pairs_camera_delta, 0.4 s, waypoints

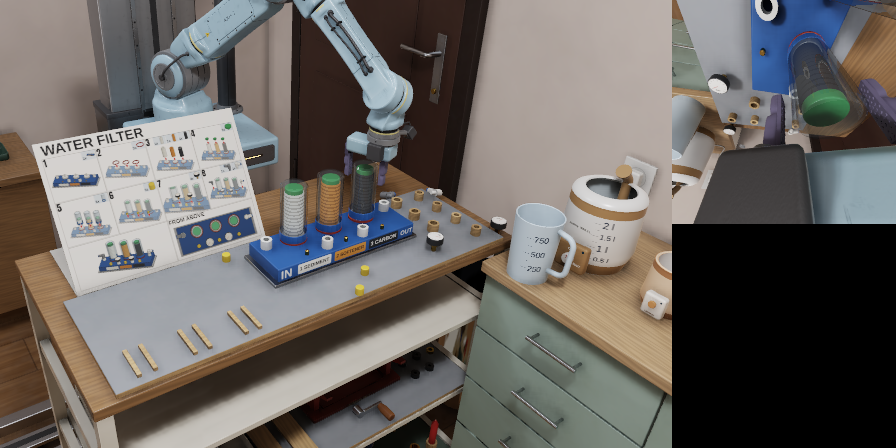R 94 -99 1403, -6 85 52, -86 -30 41, 72. Base. Camera 1584, 5 -86 -51

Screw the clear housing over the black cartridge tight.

position x=+2 y=-15 z=+25 rotation rx=+3.0 ry=-42.4 rz=-25.7
